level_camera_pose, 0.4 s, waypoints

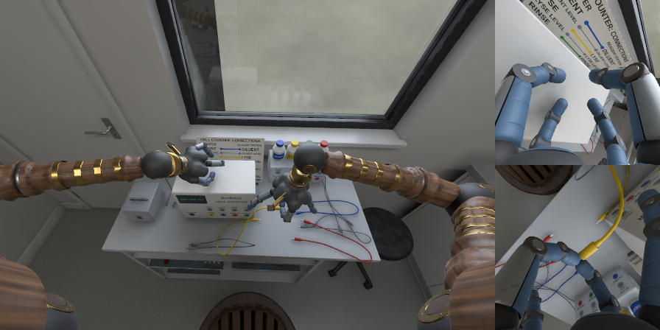R 127 669 345, -12 99 0, 1 0 100, 0, tips 0 -8 163, 117 0 177, 0 10 163, -125 0 173. L -149 629 523, 37 71 60, -7 -62 78, 56, tips 0 38 179, 38 0 179, 0 -38 179, -38 0 179. Base. Head 0 50. Camera 1742, 0 77 64, 100 0 0
R532667336488599500501500600000t500500500i500500500m500500500r500500500 L463657381537571560493438578056t500500500i500500500m500500500r500500500 B500500500 E500500

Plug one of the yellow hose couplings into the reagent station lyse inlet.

R541662343465594501482493598000t500518483i499500500m500472473r495500497 Lt500501501
